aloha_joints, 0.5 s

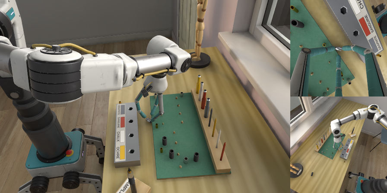R joints 103 45 -115 84 -76 79 102, 543 -222 775, -20 1 -98, -39 92 8, 26, tips 0 -20 199, 17 9 199, -17 10 199. Torso joints 264. Base. Camera 499 -843 1411, 4 76 -65, 99 -12 -8
[1.794, 0.782, -2.000, 1.471, -1.331, 1.385, 1.783, 0.15, 0.000, -0.020, 0.199, 0.017, 0.009, 0.199, -0.017, 0.010, 0.199, 0.264, 0.000, 0.000, 0.000]

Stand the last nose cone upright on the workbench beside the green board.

[1.777, 0.792, -2.005, 1.493, -1.347, 1.365, 1.787, 0.10, 0.000, -0.019, 0.200, 0.016, 0.009, 0.200, -0.016, 0.010, 0.199, 0.264, 0.000, 0.000, 0.000]
